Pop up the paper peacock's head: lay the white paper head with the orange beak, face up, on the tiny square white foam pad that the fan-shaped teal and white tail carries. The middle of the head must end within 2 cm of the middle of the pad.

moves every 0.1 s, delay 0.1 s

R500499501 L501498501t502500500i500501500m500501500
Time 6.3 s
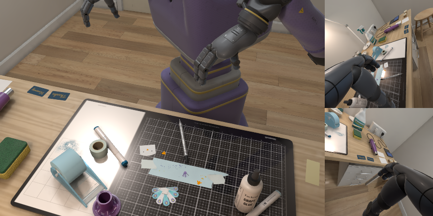C544 R447612468500600500412500452082t517489604i526592607m507592607e423566542 L529603383500600500588500547083t517511604i526408607m507408607e605605412

Lt500489502i500512501m500512501
Li500520502m500520502
L500499502i500520501m500520501
Lt499496500i500519499m500519499
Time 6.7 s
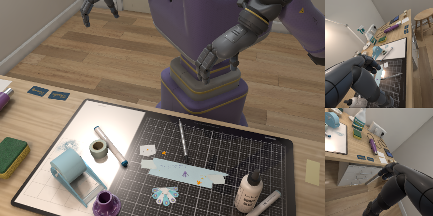C544 R447612468500600500412500452082t517489604i526592607m507592607e423566542 L529603383500600500588500547065t517502606i526422608m507422608e605605412

Li500519497m500519497
Li500519496m500519496
Li500518494m500518494
Li500517493m500517493
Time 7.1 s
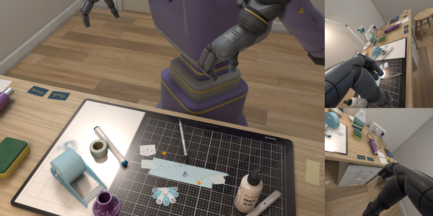C544 R447612468500600500412500452082t517489604i526592607m507592607e423566542 L529603383500600500588500547040t516499606i526444605m507444605e605605412

Li500515493m500515493
Li500513494m500513494
Li500509496m500510496
Lm500506497
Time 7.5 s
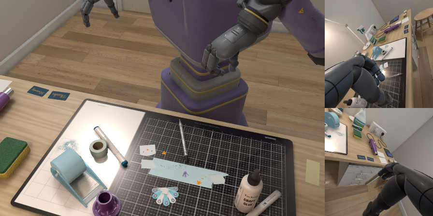C544 R447612468500600500412500452082t517489604i526592607m507592607e423566542 L529603383500600500588500547022t516499606i526462597m507462597e605605412

hold
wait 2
L501497502
hold
L501497502
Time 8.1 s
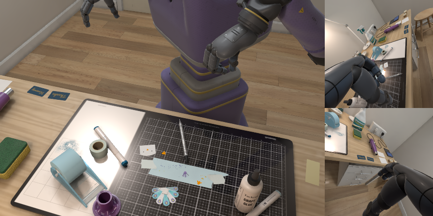C544 R447612468500600500412500452082t517489604i526592607m507592607e423566542 L529603384500600500588500547018t516499606i526466596m507466596e605605412

hold
hold
hold
Le493506498
Le486513498
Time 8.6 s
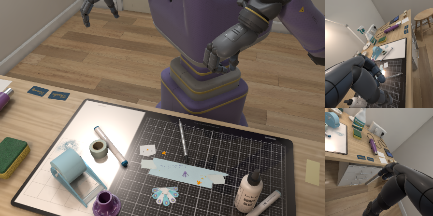C544 R447612468500600500412500452082t517489604i526592607m507592607e423566542 L529603384500600500588500547018t516499606i526466596m507466596e605605412

Le483516498
Le482516498
R501499502 Le482515498
Le485511498
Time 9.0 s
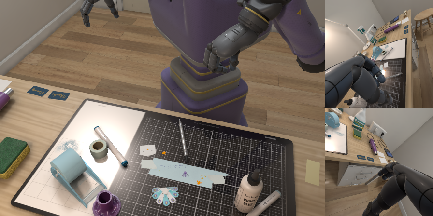C544 R447612468500600500412500452082t517489604i526592607m507592607e423566542 L529603384500600500588500547018t516499606i526466596m507466596e599612411

L500499502
hold
hold
L500499501
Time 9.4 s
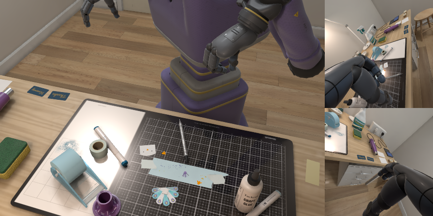C544 R447612469500600500412500452082t517489604i526592607m507592607e423566542 L529603384500600500588500547018t516499606i526466596m507466596e595615411

L496501498500502498500
L491505495501504496500e505485490
L482512491502507493500e507474482
L474519487503510490500e499468473
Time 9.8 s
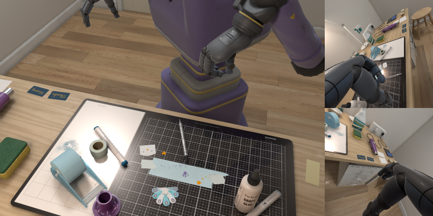C544 R447611469500600500412500452082t517489604i526592607m507592607e423566542 L526605382504600501590496543018t516499606i526466596m507466596e596612409

L470524485504511488500e489469470
L471526485504511489500e482473472
L475527488503510490500e483475476
L479526490502508491500e483476479
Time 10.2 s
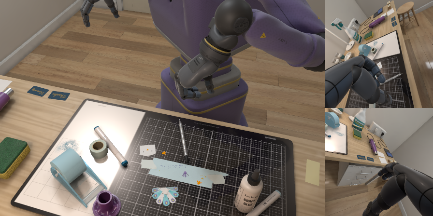C544 R447612468500600500412500452082t517489604i526592607m507592607e423566542 L514616375523597505594477527018t516499606i526466596m507466596e593599398

L482527491502508492500e478489484
L483535491502508492500e470511492
L483540493502508492500e468521497
L488536497502507494500
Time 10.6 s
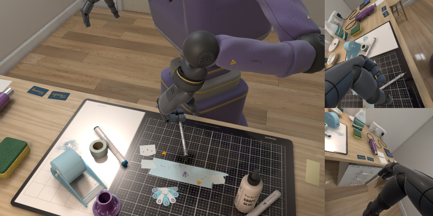C544 R447611469500600500412500452082t517489604i526592607m507592607e423566542 L506631370536593505592463515018t516499606i526466596m507466596e583596391

L495528500501505496500
L499518501500502498500
L500509501500501499500
L500503501
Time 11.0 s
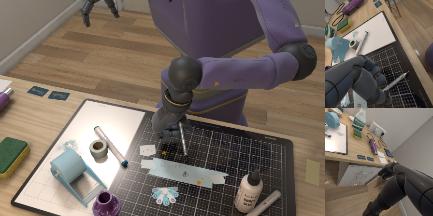C544 R447612469500600500412500452082t517489604i526592607m507592607e423566542 L504642369542591504590458509018t516499606i526466596m507466596e576601391

hold
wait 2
L501499501
L501501500
L502502499500501500500
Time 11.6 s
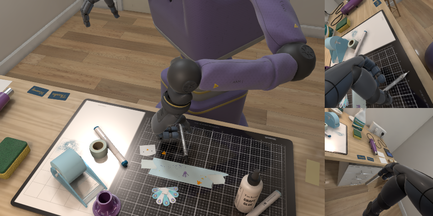C544 R447612469500600500412500452082t517489604i526592607m507592607e423566542 L504643369542591504590458508018t516499606i526466596m507466596e576602392

L502502499
L501502499500501500500
L501503500
L501503501
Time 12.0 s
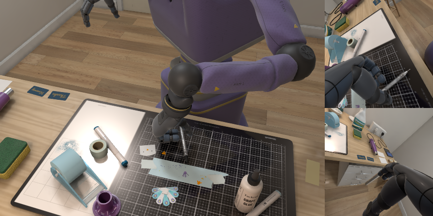C544 R447612469500600500412500452082t517489604i526592607m507592607e423566542 L505645368542591503590458507018t516499606i526466596m507466596e576602392

L501503502
L500502501
L500502501
L500501501
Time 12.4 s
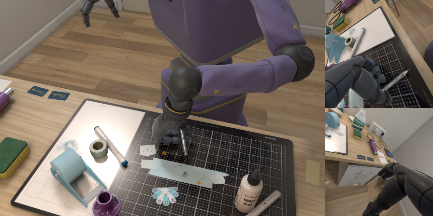C544 R447612469500600500412500452082t517489604i526592607m507592607e423566542 L505647368542591503590458507018t516499606i526466596m507466596e576603392

L501501501
L501501501
L501502502
L501502502
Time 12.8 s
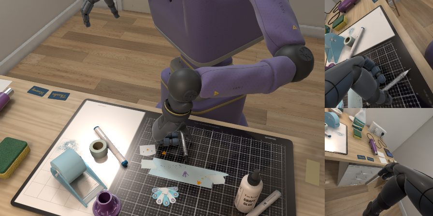C544 R447612469500600500412500452082t517489604i526592607m507592607e423566542 L504648368542591503590458507018t516499606i526466596m507466596e576603392

L501501501
L501498501m500501499
hold
Lm500501500
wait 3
L502499501
L503499501
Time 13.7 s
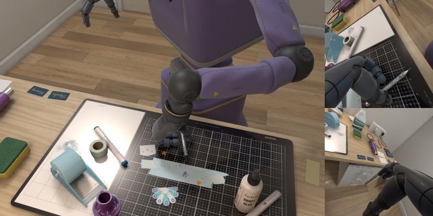C544 R447612469500600500412500452082t517489604i526592607m507592607e423566542 L505649368542591503590458507018t516499606i526466596m507466596e576603393

L504499501
hold
L502499502i500498500m500501499
hold
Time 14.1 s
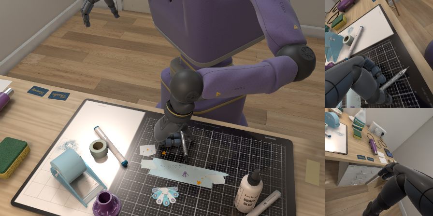C544 R447612469500600500412500452082t517489604i526592607m507592607e423566542 L506649368542591503590458507017t516499606i526467595m507467595e577603393

Li500497501
Li500496502
Lt500489500
Lt500476499i500495503m500501500
Lt500477500i500495504m500501501
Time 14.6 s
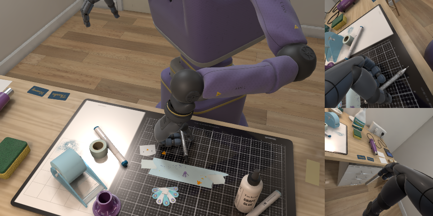C544 R447612469500600500412500452082t517489604i526592607m507592607e423566542 L506649368542591503590458507013t516495606i526466595m507466595e577603393

Lt501483499
Lt501478497i500495504m500503500
Lt502473494i500496502m500504498
Lt501474494i500498501m500506496
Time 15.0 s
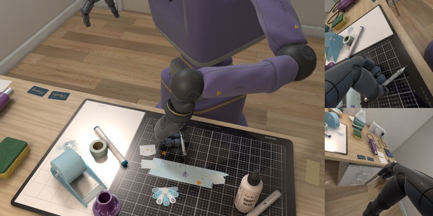C544 R447612469500600500412500452082t517489604i526592607m507592607e423566542 L506648368542590503590457507003t516483607i526465597m507465597e577603393

L500501501i500499499m500508494
Lt500476494i500501498m500510492
Li500503496m500512490
Lt499475494i500504496m500512490
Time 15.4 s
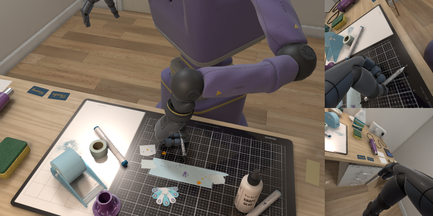C544 R447612469500600500412500452082t517489604i526592607m507592607e423566542 L506648368543590503590457507002t516482607i526465596m507465596e577603392

Li500505495
hold
L500500501
L499496501500502501500
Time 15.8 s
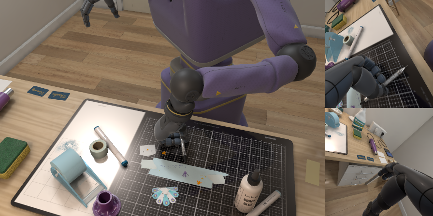C544 R447612469500600500412500452082t517489604i526592607m507592607e423566542 L506648368543590503590457507002t516483607i526466595m507466595e577603393

L497491502500503502500
L492483504500506504500
L487478506500510505500
L483479508500513506500
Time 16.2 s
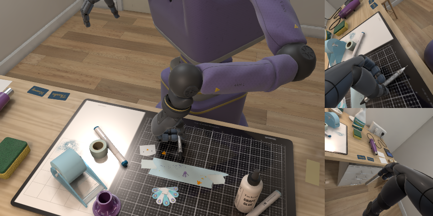C544 R447612468500600500412500452082t517489604i526592607m507592607e423566542 L503644369539592501592461500002t516483607i526466595m507466595e576602392

L479482509501515507500
L477485509501515508500t502474494i500500501m500501500
L477488509501515508500m500502500
L476490509501515507500i500501501m500503500
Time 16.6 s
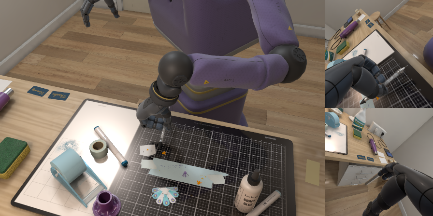C544 R447612469500600500412500452082t517489604i526592607m507592607e423566542 L493637372528596494593471479002t516482607i526464597m507464597e571603391

L476492509500515507500t501477494i500505498m500508496
L476494509500515507500i500508495m500512493
L476495509501515507500i500511491m500513490
L476496509501515508500
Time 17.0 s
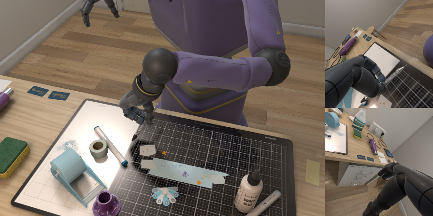C544 R447612469500600500412500452082t517489604i526592607m507592607e423566542 L482635375517598490589481458001t516480607i526463598m507463598e562605391

L476498509501515508500
L477500508501515507500
L478502508500515507500
L479506508500515507500
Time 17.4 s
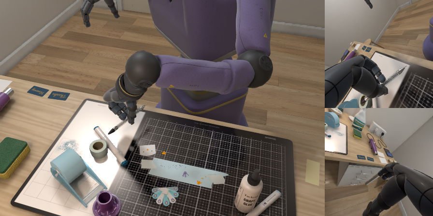C544 R447612469500600500412500452082t517489604i526592607m507592607e423566542 L471635379503599489578491438001t516482607i526465597m507465597e553607392

L481511508501514507500
L486515506501512506500
L491516504500510505500
L496513502500506504500
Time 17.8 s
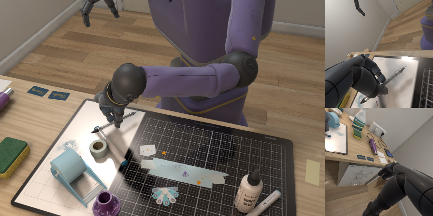C544 R447612469500600500412500452082t517489604i526592607m507592607e423566542 L463641381492599491564498424001t516482607i526465597m507465597e545610394

L499509502500503502500
hold
hold
hold
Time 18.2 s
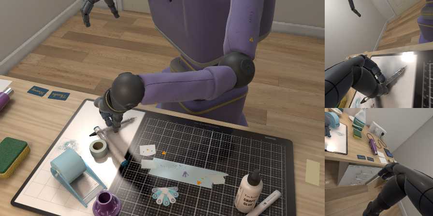C544 R447612469500600500412500452082t517489604i526592607m507592607e423566542 L462644381489599491561500421001t516482607i526465597m507465597e544611396

L502498500t501497498i500471510m500472510
L503497498i500466510m500468510
L501498501t501498497i500463509m500465509
L499499503t501501499i500485502m500486502
Lt500501500i500502500m500502500
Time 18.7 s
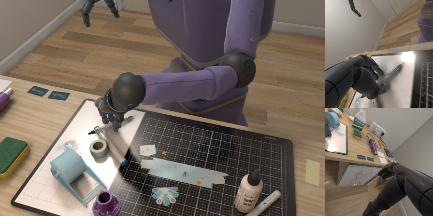C544 R447612469500600500412500452082t517489604i526592607m507592607e423566542 L463644381489599491561500421027t517478605i526436607m507436607e544611395

Lt500501501i500509499m500509499
Lt500501501
hold
hold
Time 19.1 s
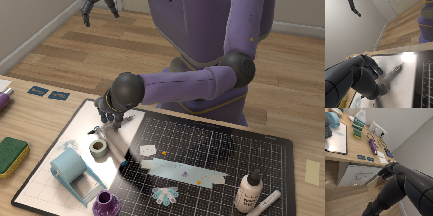C544 R447612469500600500412500452082t517489604i526592607m507592607e423566542 L463644381489599491561500421026t517479605i526438607m507438607e544611396

Li500501500m500501500
L500497501
hold
hold
Lt500499500i500501500m500501500
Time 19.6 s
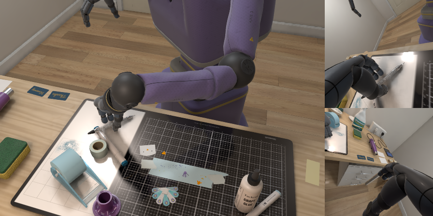C544 R447612469500600500412500452082t517489604i526592607m507592607e423566542 L462644381489599491561500421024t517480606i526440606m507440606e544611396

Lt500495500i500505500m500505500
hold
Lt500495500i500505500m500505500
Lt500495500i500505500m500505500
Lt500495500i500505500m500505500
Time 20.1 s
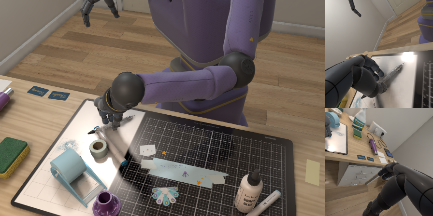C544 R447612469500600500412500452082t517489604i526592607m507592607e423566542 L462644381489599491561500421014t517475606i526445606m507445606e544611396

Lt500495500i500505500m500505500
Lt500495500i500505500m500505500
Lt500500499i500499500m500505500
Lt501491497i500505498m500503499
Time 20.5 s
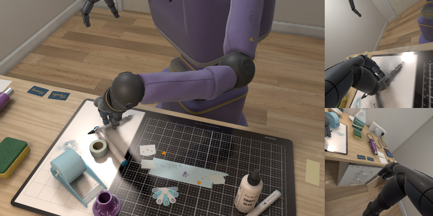C544 R447612469500600500412500452082t517489604i526592607m507592607e423566542 L462644381489599491561500421007t517472606i526450607m507450607e544611396

Lt502477490i500513492m500507496
Lt504467483i500521487m500511494
Lt504467482i500522486m500512493
Lm500512494
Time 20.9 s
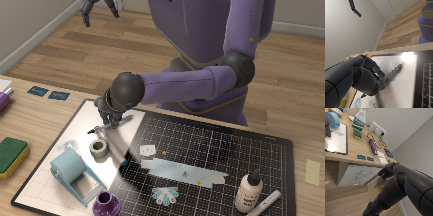C544 R447612469500600500412500452082t517489604i526592607m507592607e423566542 L462644381489599491561500421003t517469605i526451606m507450606e544611396

hold
hold
L501497502
L501494502501498501500
L500490503503495501500
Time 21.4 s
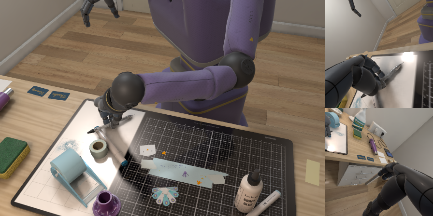C544 R447612469500600500412500452082t517489604i526592607m507592607e423566542 L462644381489599491561500421003t517469605i526450606m507450606e544611396

L500486504507491503500
L501483505509488504500
L502484504510487505500
L503486504511486505500
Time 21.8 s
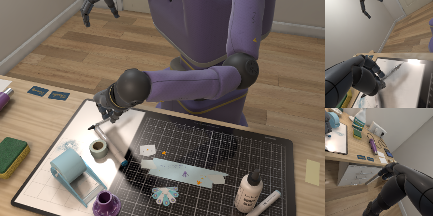C544 R447612469500600500412500452082t517489604i526592607m507592607e423566542 L462639383485599499570509429003t517469605i526450606m507450606e547612396

L504488503511486505500
L505490502510486505500
L506491502510486505500
L506492502511486505500
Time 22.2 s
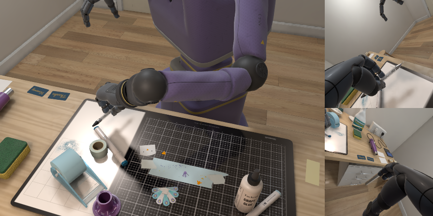C544 R447612469500600500412500452082t517489604i526592607m507592607e423566542 L463634384477597511582525448003t517469605i526450606m507450606e554615398

L506492501511486505500
L506493500510486505500
L506494499510486505500
L506494499510486505500
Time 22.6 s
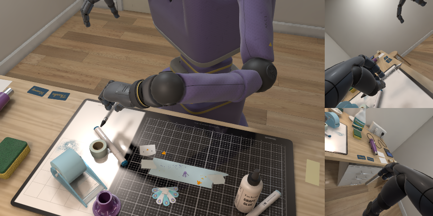C544 R447612469500600500412500452082t517489604i526592607m507592607e423566542 L466631384466592520588538472003t517469605i526450606m507450606e561619401

L507494499510486505500
L507494499510486505500
L507495497510486505500
L508495497511486505500
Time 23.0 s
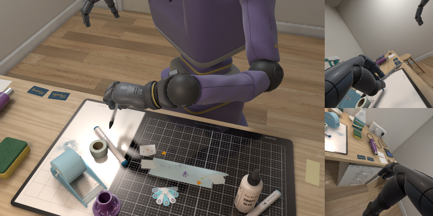C544 R447612469500600500412500452082t517489604i526592607m507592607e423566542 L468629383454585525588548498003t517469605i526450606m507450606e568623407

L508495497511486505500
L508496496510486505500
L508496495510486505500
L508496495510486505500
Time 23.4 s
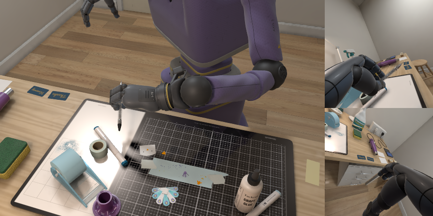C544 R447612469500600500412500452082t517489604i526592607m507592607e423566542 L471627381442577528582552524003t517469605i526450606m507450606e573627413

L508496495510486505500
L508497494510486505500
L508497494510486505500
L508497494510486505500t505469484
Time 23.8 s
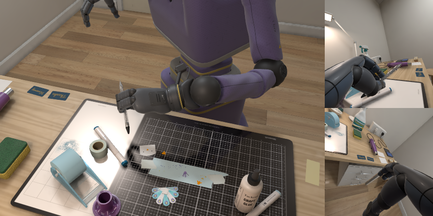C544 R447612469500600500412500452082t517489604i526592607m507592607e423566542 L474626378431568526569553549003t517469605i526450606m507450606e576631421

L508498493511486505500
L508498493511486505500
L508499492510486505500
L507500492510486505500
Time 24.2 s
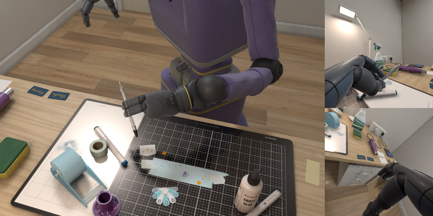C544 R447612469500600500412500452082t517489604i526592607m507592607e423566542 L477625374421558520553547571003t517469605i526451606m507451606e576635429

L507501493510486505500
L507501493510486505500
L507502493510486505500
L506503492510486505500e482508520
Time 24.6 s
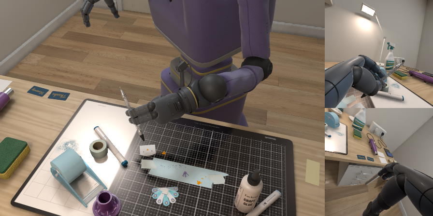C544 R447612469500600500412500452082t517489604i526592607m507592607e423566542 L480626370414549511533538586003t517469605i526451606m507451606e572640438

L504504493510487504500e487505514
L503504495508489504500e491503510
L502503497505493503500e494502506
L501501499503496501500e496501503
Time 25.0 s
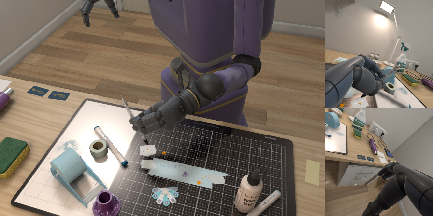C544 R447612469500600500412500452082t517489604i526592607m507592607e423566542 L481628367409542500513526596003t517469605i526451606m507451606e566642445

L501500500
L501499501500499500500
hold
hold
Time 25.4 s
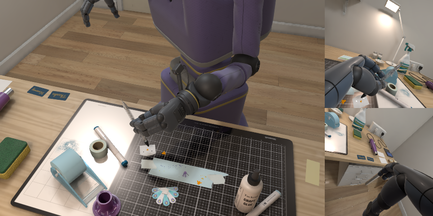C544 R447612469500600500412500452082t517489604i526592607m507592607e423566542 L482629366409541498509524597003t517469605i526451606m507451606e566642447

hold
L500499500e503499496
L499500500e505498494
L499502500e506498494
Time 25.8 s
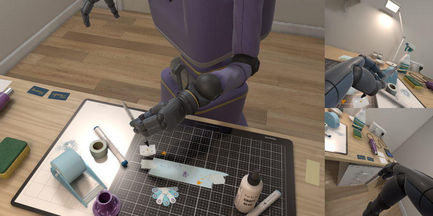C544 R447612469500600500412500452082t517489604i526592607m507592607e423566542 L482629366409541498508524597003t517469605i526451606m507451606e566642446

L499502501e505499495
L500501501e505499495
L500501501e505498495
L500502501e504498495
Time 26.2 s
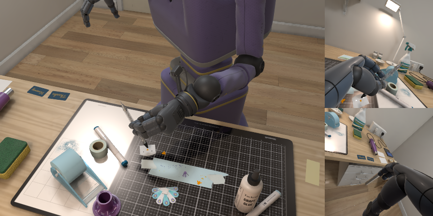C544 R447612469500600500412500452082t517489604i526592607m507592607e423566542 L481630366409541498508524597003t517469605i526451606m507451606e569642444

L500502500e504498495
L500501500
L500500501
L500500502
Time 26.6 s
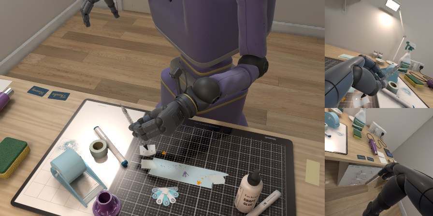C544 R447612469500600500412500452082t517489604i526592607m507592607e423566542 L481631365409541498509524597003t517469605i526451606m507451606e571641443

L500501501
hold
L501500501
L501501501
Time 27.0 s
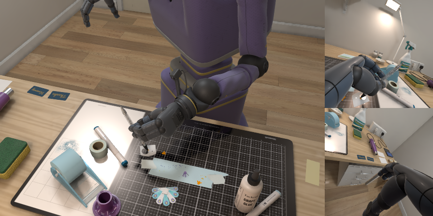C544 R447612469500600500412500452082t517489604i526592607m507592607e423566542 L481632365409541498508524597003t517469605i526451606m507451606e571641443

L500498501t504469484i500522486m500513493
hold
hold
hold
